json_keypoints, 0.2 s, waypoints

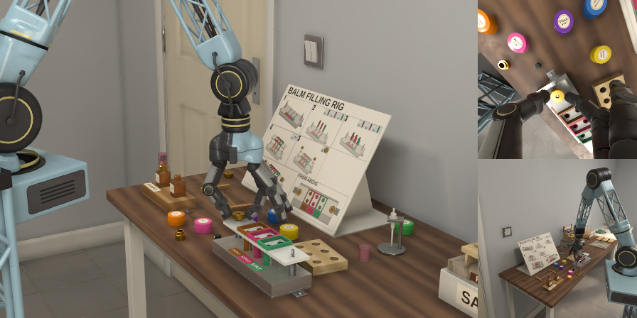R 399 -327 895, 1 -2 -100, 52 -85 2, 26, tips 0 -25 176, 30 102 174, 0 23 179, -30 95 176. Base. Camera -731 -1222 1452, 75 59 -30, 62 -79 0
{"arm": {"points": [397.9, -324.4, 1015.3, 387.3, -307.3, 894.8, 411.0, -346.2, 895.8], "thumb": [0.0, -25.5, 175.7], "index": [30.3, 102.5, 173.6], "middle": [0.0, 23.4, 178.6], "ring": [-30.3, 95.5, 175.8]}, "base": [0.0, 0.0, 0.000]}

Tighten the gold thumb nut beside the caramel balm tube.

{"arm": {"points": [397.8, -324.5, 1018.2, 385.1, -308.1, 897.7, 413.3, -345.5, 898.7], "thumb": [0.0, -26.5, 175.7], "index": [30.3, 99.5, 175.6], "middle": [0.0, 24.4, 178.6], "ring": [-30.3, 96.3, 176.1]}}
